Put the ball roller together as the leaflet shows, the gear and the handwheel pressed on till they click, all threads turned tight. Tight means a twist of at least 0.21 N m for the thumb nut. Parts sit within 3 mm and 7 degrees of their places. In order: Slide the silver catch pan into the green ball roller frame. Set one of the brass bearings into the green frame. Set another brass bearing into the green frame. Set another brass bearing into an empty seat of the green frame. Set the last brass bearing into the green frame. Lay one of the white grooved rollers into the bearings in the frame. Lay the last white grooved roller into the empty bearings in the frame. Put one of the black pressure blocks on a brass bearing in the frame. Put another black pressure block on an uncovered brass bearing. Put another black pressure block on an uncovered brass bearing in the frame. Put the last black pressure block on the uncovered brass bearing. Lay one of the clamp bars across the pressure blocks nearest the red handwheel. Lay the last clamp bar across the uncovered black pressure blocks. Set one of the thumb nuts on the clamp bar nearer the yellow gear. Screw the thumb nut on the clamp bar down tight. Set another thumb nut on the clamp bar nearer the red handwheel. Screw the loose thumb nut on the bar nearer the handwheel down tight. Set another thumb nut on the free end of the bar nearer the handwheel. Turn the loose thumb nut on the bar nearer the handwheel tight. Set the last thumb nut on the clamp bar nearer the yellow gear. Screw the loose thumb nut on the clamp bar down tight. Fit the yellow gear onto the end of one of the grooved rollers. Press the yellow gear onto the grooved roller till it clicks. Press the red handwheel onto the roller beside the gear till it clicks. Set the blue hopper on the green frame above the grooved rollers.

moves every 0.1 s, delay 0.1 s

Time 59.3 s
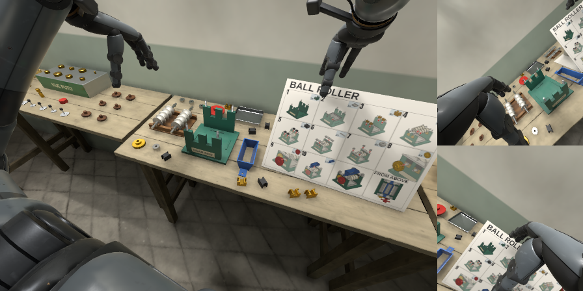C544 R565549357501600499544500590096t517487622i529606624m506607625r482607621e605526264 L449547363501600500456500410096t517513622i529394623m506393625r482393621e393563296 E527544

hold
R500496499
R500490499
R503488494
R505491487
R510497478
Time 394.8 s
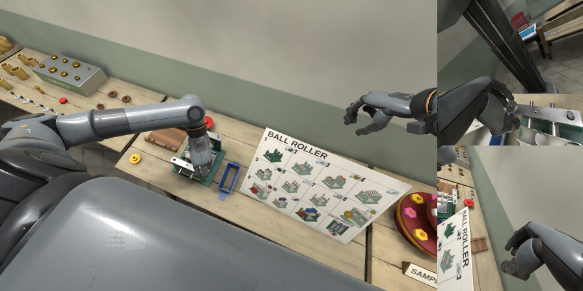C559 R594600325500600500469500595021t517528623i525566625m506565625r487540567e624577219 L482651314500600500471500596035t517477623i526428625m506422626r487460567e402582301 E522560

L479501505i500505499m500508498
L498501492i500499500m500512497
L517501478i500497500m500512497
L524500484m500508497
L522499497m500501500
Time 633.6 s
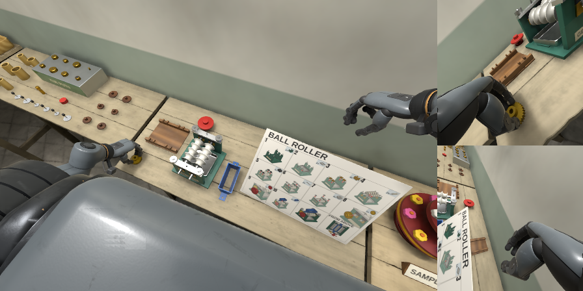C559 R594601325500600500469500595021t517528623i525566625m506565625r487540567e624578219 L407682336499600500451500413026t516476623i525431625m506437624r487460567e384575253 E522560

Lm500505500
Lm500505500
Lm500505500
Lt500497500i500501500m500501500
Lt501492499i500503500m500502499r500500499
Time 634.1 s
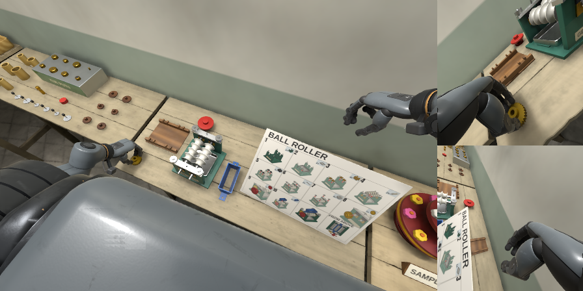C559 R594601325500600500469500595021t517528623i525566625m506565625r487540567e624578219 L407682336499600500451500413025t516478624i526431625m506443625r487460567e384575253 E522560

Lt501491498i500504499m500502498r500500497
Lt501490498i500505499m500504498
Lt501490498i500505499m500506498r500500497
Lm500507497r500500497
Lt500490498r500500497
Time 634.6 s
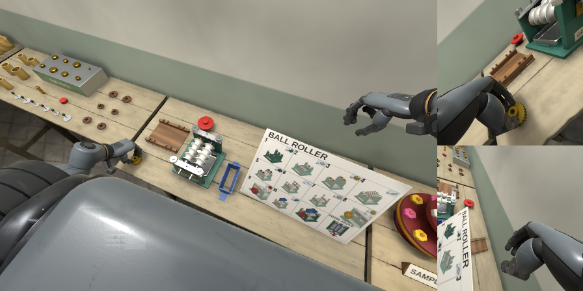C559 R594601325500600500469500595021t517528623i525566625m506565625r487540567e624578219 L407682336499600500451500413017t517473623i525437624m506442625r487460563e384575253 E522560

Lt500489498i500502500m500508497r500500497
L500499500r500500497
L501494499
L502488499500501501500i500503499r500499497
L505487496500505504500t500494498i500502499m500507497
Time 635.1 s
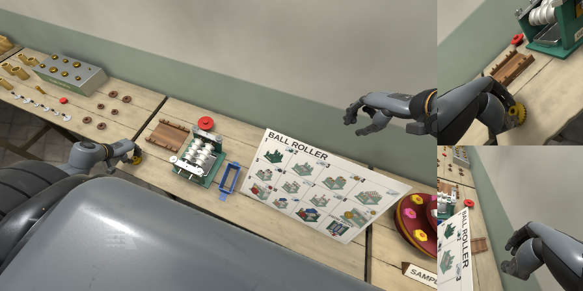C559 R594601325500600500469500595021t517528623i525566625m506565625r487540567e624577219 L408680336499600500451500413016t517472623i525437624m506442625r487460559e383572253 E522560

L508490494500510507500
L511494491500513509500r500499499
L513496491501514510500t500492499i500501500
L513496490501514511500
L513496489501514511500
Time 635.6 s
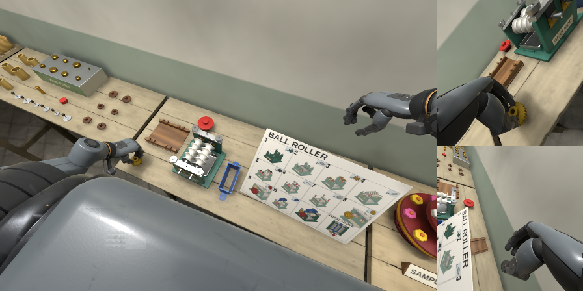C559 R594601325500600500469500595021t517528623i525566625m506565625r487540567e624578219 L413675331482598503432490427017t517473624i525437624m506443625r487458557e380560261 E522560

L513497489502515510500t500491498r500499500
L514498489503515510500t499493498
L513498489503514510500
L512497489504514510500t499492498
L512497488505514510500t500493498
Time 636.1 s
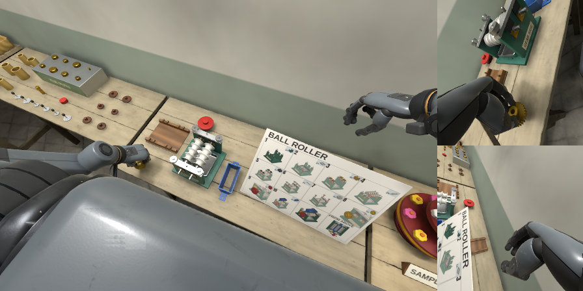C559 R594601325500600500469500595021t517528623i525566625m506565625r487540567e624577219 L419674327467593514419479445017t517473623i525437624m506443625r486457557e382549275 E522560

L512497488505514509500
L511497488505514509500
L511497488506514509500
L512497488506514509500
L513498488507514508500
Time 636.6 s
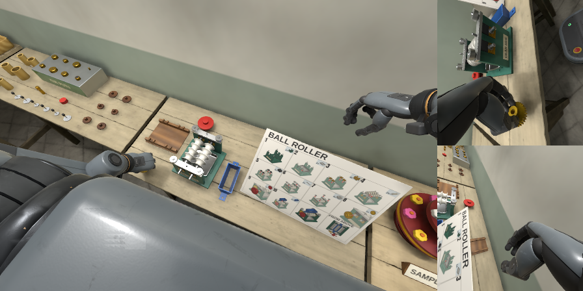C559 R594601325500600500469500595021t517528623i525566625m506565625r487540567e624578219 L426672320457583536411468468017t517473623i525437624m506443625r486457557e383548279 E522560

L512498488508515508500e500507501
L511498487508515508500
L511498488508514507500
L511498488508514506500
L511498488509514506500
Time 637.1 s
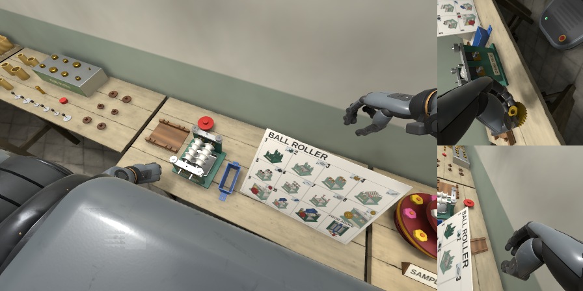C559 R594601325500600500469500595021t517528623i525566625m506565625r487540567e624578219 L433670315460569560410459487017t517473623i525437624m506443625r486457557e382552278 E522560

L511498488509514505500
L510499488509514504500
L509499488510515504500
L510498488510515504500
L510498488510514503500
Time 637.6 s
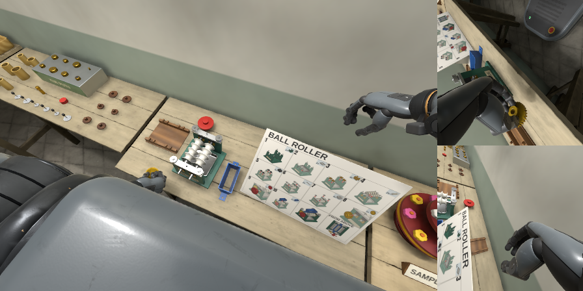C559 R594601325500600500469500595021t517528623i525566625m506565625r487540567e624578219 L439669309474553581413451504017t517473623i525437624m506443625r486457557e382557274 E522560

L510499488510514503500
L510499489510514502500
L510498489510514501500
L509498489511515501500
L509499490511515500500
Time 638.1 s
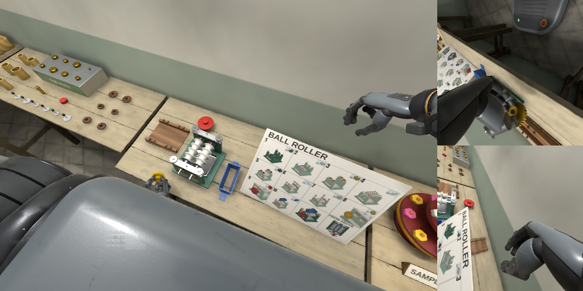C559 R594601325500600500469500595021t517528623i525566625m506565625r487540567e624578219 L445667303497535594418446517017t517473623i525437624m506443625r486457557e382561272 E522560

L509499490511514500500
L509499490510514499500
L510498491510515498500
L510498491510515498500
L510499492510514498500
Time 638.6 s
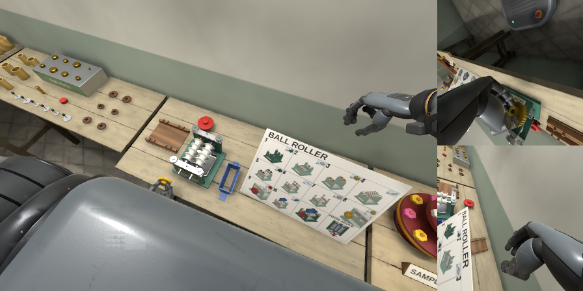C559 R594601325500600500469500595021t517528623i525566625m506565625r487540567e624578219 L452666298524515596423443528017t517473623i525437624m506443625r486457557e383565272 E522560

L511499497510514497500
L512499501509514496500
L510499506506510497500
L507500510503505499500
L504500508502502500500
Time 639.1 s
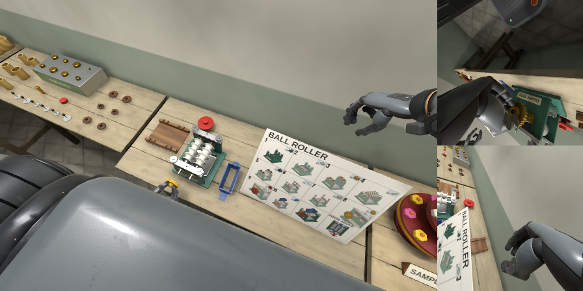C559 R594601325500600500469500595021t517528623i525566625m506565625r487540567e624578219 L457665299543501590426442535017t517473623i525437624m506443625r486457557e384569275 E522560

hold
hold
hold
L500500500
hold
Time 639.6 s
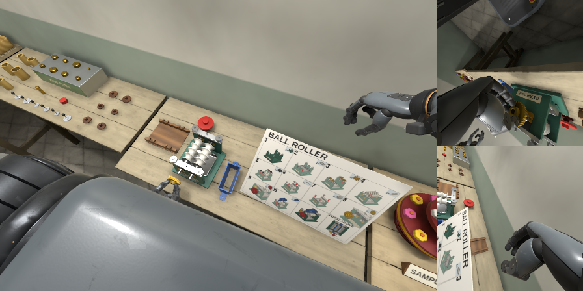C559 R594601325500600500469500595021t517528623i525566625m506565625r487540567e624578219 L458665300544500590427442535017t517473623i525437624m506443625r486457557e384569275 E522560

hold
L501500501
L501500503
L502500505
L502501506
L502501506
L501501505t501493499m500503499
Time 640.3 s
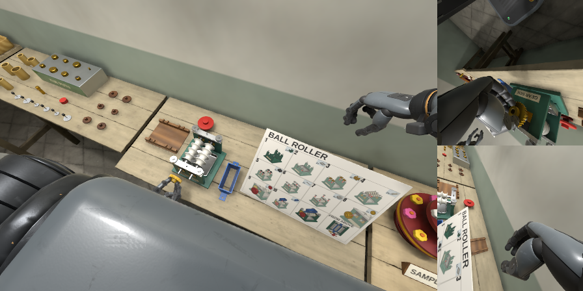C559 R594601325500600500469500595021t517528623i525566625m506565625r487540567e624578219 L459665302544500590427442535010t517469622i525438624m506447623r486457557e385569276 E522560

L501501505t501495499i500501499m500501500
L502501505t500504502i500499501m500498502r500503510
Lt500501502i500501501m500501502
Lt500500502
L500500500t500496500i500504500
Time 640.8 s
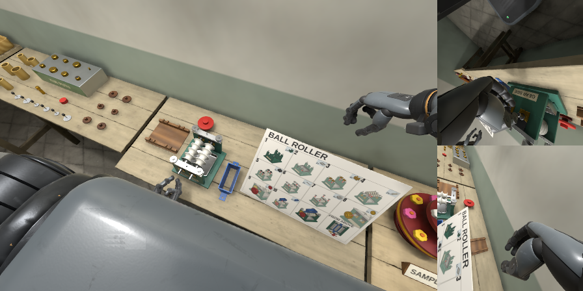C559 R594601325500600500469500595021t517528623i525566625m506565625r487540567e624578219 L460666305544500590427442535007t517467624i525439625m506448625r487460566e385570277 E522560

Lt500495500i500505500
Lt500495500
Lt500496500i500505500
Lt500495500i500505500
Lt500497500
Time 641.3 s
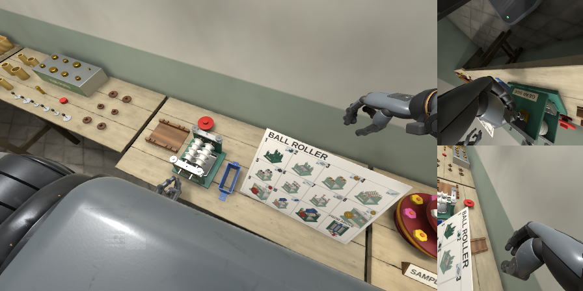C559 R594601325500600500469500595021t517528623i525566625m506565625r487540567e624578219 L460666305544500590427442535000t517461624i524445625m506449625r487460567e385570277 E522560

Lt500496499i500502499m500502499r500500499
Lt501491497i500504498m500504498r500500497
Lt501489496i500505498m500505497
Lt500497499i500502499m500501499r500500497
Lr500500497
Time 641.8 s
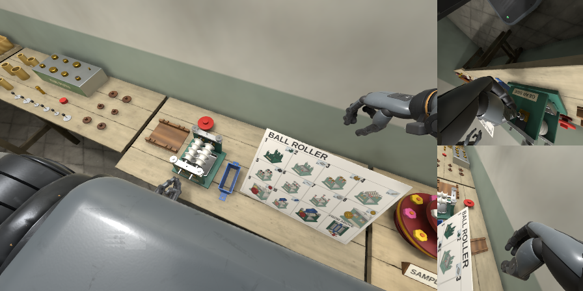C559 R594601325500600500469500595021t517528623i525566625m506565625r487540567e624578219 L460666305544500590427442535000t517458623i524447624m506450624r487460564e385570277 E522560

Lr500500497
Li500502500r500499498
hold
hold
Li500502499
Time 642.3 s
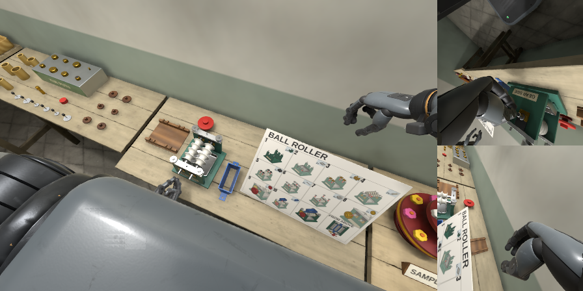C559 R594601325500600500469500595021t517528623i525566625m506565625r487540567e624578219 L460666305544500590427442535000t517458623i524446625m506450624r487459561e385570277 E522560

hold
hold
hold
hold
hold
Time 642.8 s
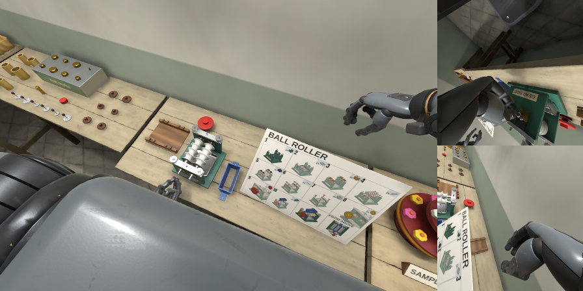C559 R594601325500600500469500595021t517528623i525566625m506565625r487540567e624578219 L460666305544500590427442535000t517458623i524446624m506450624r487459561e385570277 E522560

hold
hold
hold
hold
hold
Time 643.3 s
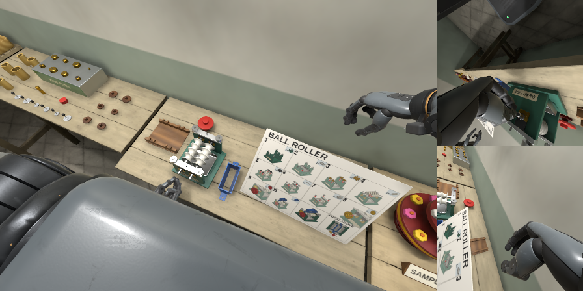C559 R594601325500600500469500595021t517528623i525566625m506565625r487540567e624578219 L460666305544500590427442535000t517458623i524446624m506450624r487459561e385570277 E522560

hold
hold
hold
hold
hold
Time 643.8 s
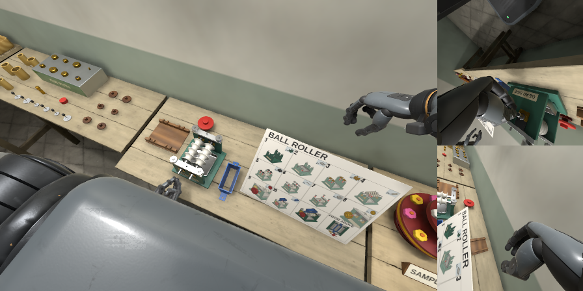C559 R594601325500600500469500595021t517528623i525566625m506565625r487540567e624578219 L460666305544500590427442535000t517458623i524446624m506450624r487459561e385570277 E522560

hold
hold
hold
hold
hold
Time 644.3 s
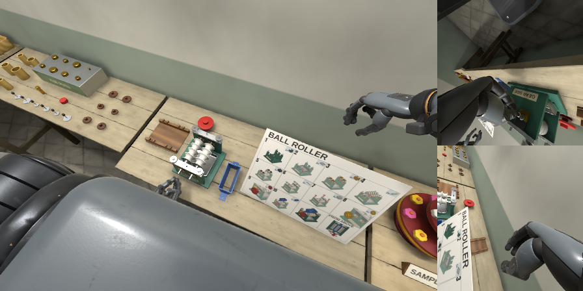C559 R594601325500600500469500595021t517528623i525566625m506565625r487540567e624578219 L460666305544500590427442535000t517458623i524446624m506450624r487459561e385570277 E522560

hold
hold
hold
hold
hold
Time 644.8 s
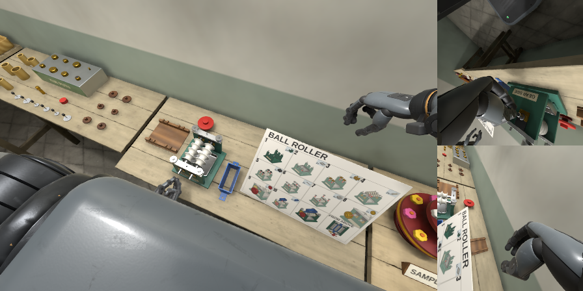C559 R594601325500600500469500595021t517528623i525566625m506565625r487540567e624578219 L460666305544500590427442535000t517458623i524446624m506450624r487459561e385570277 E522560

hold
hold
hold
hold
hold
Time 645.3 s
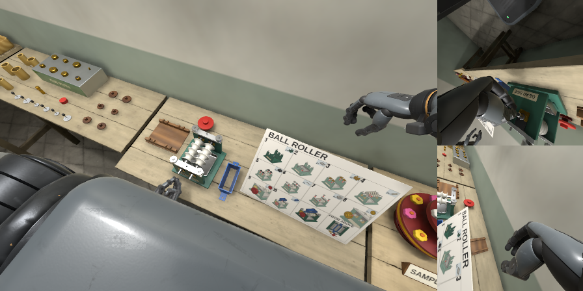C559 R594601325500600500469500595021t517528623i525566625m506565625r487540567e624578219 L460666305544500590427442535000t517458623i524446624m506450624r487459561e385570277 E522560

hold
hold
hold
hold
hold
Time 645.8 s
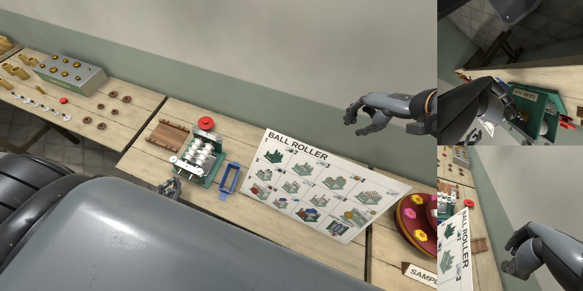C559 R594601325500600500469500595021t517528623i525566625m506565625r487540567e624578219 L460666305544500590427442535000t517458623i524446624m506450624r487459561e385570277 E522560

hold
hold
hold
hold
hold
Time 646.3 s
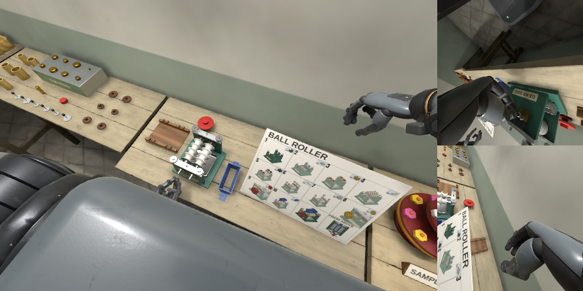C559 R594601325500600500469500595021t517528623i525566625m506565625r487540567e624578219 L460666305544500590427442535000t517458623i524446624m506450624r487459561e385570277 E522560

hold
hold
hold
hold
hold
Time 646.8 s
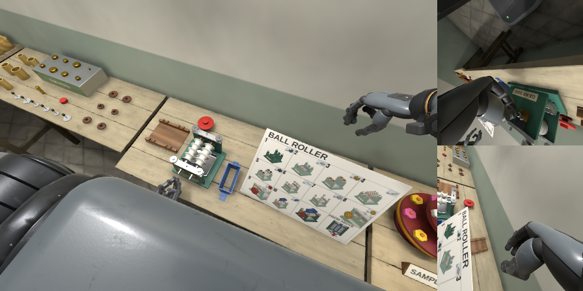C559 R594601325500600500469500595021t517528623i525566625m506565625r487540567e624578219 L460666305544500590427442535000t517458623i524446624m506450624r487459561e385570277 E522560

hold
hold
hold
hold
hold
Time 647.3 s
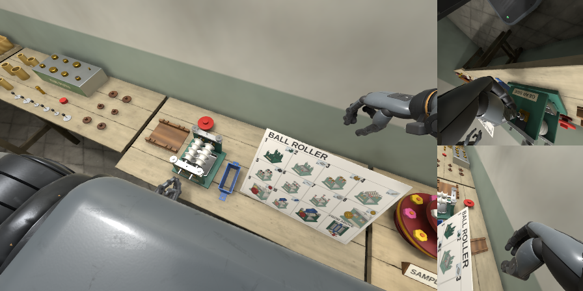C559 R594601325500600500469500595021t517528623i525566625m506565625r487540567e624578219 L460666305544500590427442535000t517458623i524446624m506450624r487459561e385570277 E522560

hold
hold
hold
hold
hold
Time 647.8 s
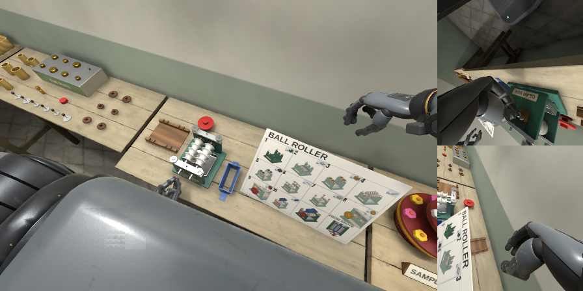C559 R594601325500600500469500595021t517528623i525566625m506565625r487540567e624578219 L460666305544500590427442535000t517458623i524446624m506450624r487459561e385570277 E522560

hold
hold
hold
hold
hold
